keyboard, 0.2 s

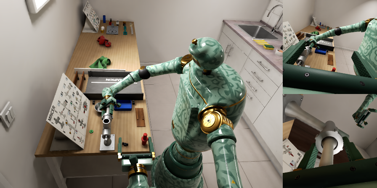R -138 868 795, 9 1 -100, 69 -72 6, 59. L 28 647 463, -9 0 100, 100 0 9, 110. Base. Camera 1811, 5 65 76, 100 -8 0

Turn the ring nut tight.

R> f2 i2 l22 x10
